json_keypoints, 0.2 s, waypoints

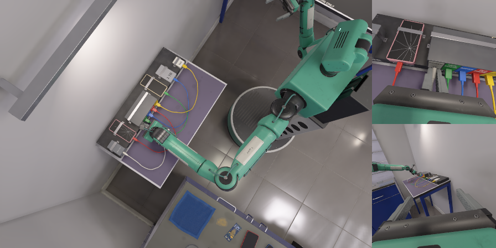R 439 -225 1055, 40 92 -7, 92 -40 -2, 110. L 563 717 910, 67 10 -74, 15 -99 0, 10. Base. Camera 244 712 2238, 11 -12 -99, -75 -66 -1
{"right": {"points": [391.4, -335.2, 1063.7, 379.2, -199.4, 1056.3, 498.5, -251.1, 1054.1]}, "left": {"points": [482.9, 705.5, 998.7, 565.5, 702.8, 910.5, 561.1, 732.1, 910.5]}, "base": [0.0, 0.0, 0.000]}

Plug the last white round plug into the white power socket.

{"right": {"points": [392.9, -335.3, 1063.0, 380.7, -199.6, 1055.7, 500.0, -251.3, 1053.4]}, "left": {"points": [492.7, 706.5, 997.2, 575.6, 709.0, 909.8, 572.5, 729.1, 909.8]}, "base": [0.1, 0.1, -0.001]}
